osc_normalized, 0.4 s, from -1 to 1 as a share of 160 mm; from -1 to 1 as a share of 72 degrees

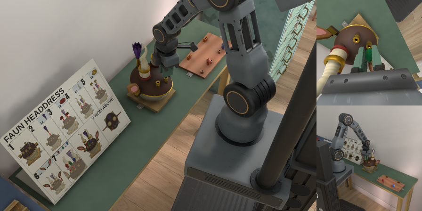R 371 -138 179, 0 0 -100, -74 67 0, 15. Base. Camera 32 754 1152, 24 -58 -78, -92 -38 0

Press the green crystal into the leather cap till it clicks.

[0.000, -0.003, -0.115, 0.003, -0.006, 0.000, 1.00, 0.000, 0.000, 0.000]
